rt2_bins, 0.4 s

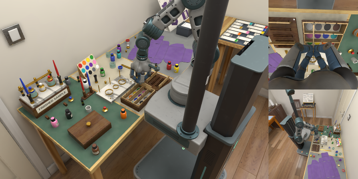R 343 3 859, 10 1 -99, 62 79 7, 2, tips 0 -10 156, 11 0 156, 0 11 156, -11 0 156. Base. Camera -266 662 1595, 53 -53 -67, -73 -68 -3

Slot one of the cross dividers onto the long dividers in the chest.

0 128 130 119 129 127 124 255 128 128 128 128 128 128 128 128 128 128 128 128 128 128 128
